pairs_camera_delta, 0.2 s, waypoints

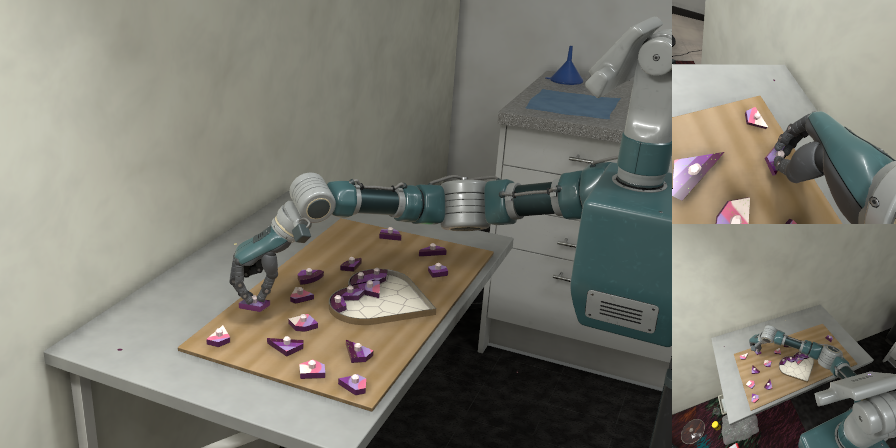R -152 135 1609, -3 91 40, -100 -1 -4, 6, tips 15 37 124, 23 58 125, 6 58 125, -10 41 57, -21 41 52. Base. Camera 849, 2 -91 -41

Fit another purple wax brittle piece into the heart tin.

position x=+52 y=-14 z=+26 rotation rx=-0.1 ry=-1.0 rz=-0.7 grip=-6 thumb thumb_x=+1 thumb_y=+6 thumb_z=-2 index index_x=+0 index_y=-3 index_z=-1 middle middle_x=+0 middle_y=-3 middle_z=-1 ring ring_x=+1 ring_y=+0 ring_z=+0 little little_x=+0 little_y=+1 little_z=-1 | base forward=+0 left=-1 turn_left=+0.0
